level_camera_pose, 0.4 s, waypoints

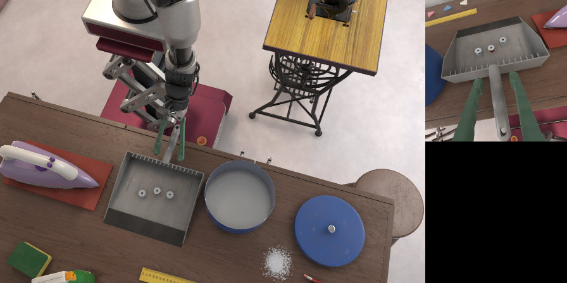R -130 995 372, -18 77 -61, -96 0 29, 58. Camera 1038, 0 92 38, 100 0 0
R467749343482577439404500529058

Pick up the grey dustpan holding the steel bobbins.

R466754339482577439404500529050
